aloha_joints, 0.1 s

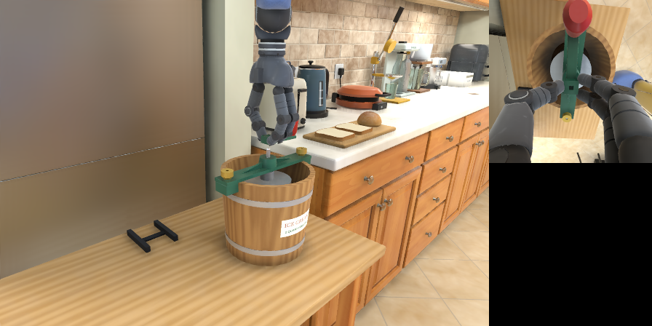R joints -2 140 -20 103 -55 44 -47, 533 -739 296, -1 1 -100, -91 40 1, 20, tips 0 -21 176, 15 21 178, -15 22 178. Torso joints 493. Base. Camera 290 38 513, 34 -88 -34, -93 -37 2
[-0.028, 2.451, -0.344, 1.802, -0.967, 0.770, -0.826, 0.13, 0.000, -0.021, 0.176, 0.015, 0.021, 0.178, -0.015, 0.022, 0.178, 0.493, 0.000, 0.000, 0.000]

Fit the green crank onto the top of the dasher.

[-0.021, 2.426, -0.321, 1.805, -1.007, 0.746, -0.822, 0.03, 0.000, 0.003, 0.166, 0.015, 0.002, 0.171, -0.015, 0.004, 0.171, 0.492, 0.000, 0.000, 0.000]
